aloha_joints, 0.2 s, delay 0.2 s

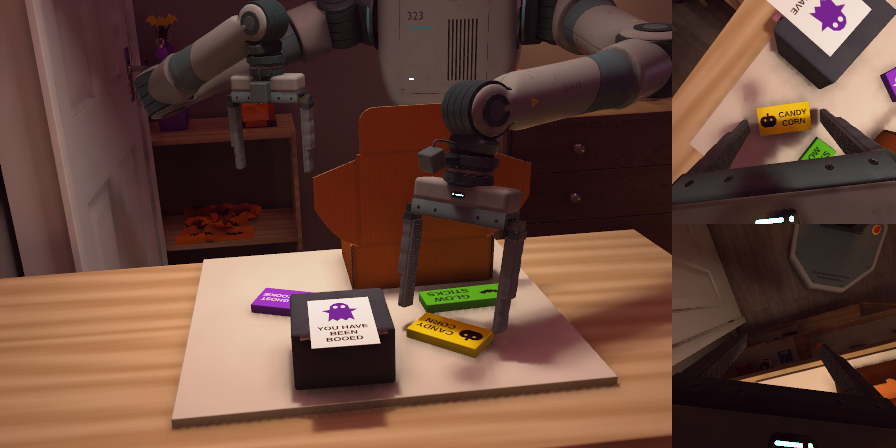R joints 62 50 -50 132 -91 115 -104, 451 -263 138, 0 0 -100, 0 100 0, 128. L joints 84 22 -89 67 79 -74 29, 799 130 54, 23 -7 -97, -31 -95 0, 124. Torso joints 640. Base. Camera 1596 251 470, -89 -31 -35, -31 95 -4
[1.464, 0.378, -1.559, 1.173, 1.371, -1.291, 0.504, 0.97, 1.084, 0.868, -0.865, 2.311, -1.594, 2.011, -1.815, 1.00, 0.640, 0.000, 0.000, 0.000]

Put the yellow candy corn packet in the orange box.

[1.430, 0.373, -1.562, 1.157, 1.350, -1.263, 0.498, 0.97, 1.084, 0.868, -0.865, 2.311, -1.595, 2.011, -1.815, 1.00, 0.640, 0.000, 0.000, 0.000]
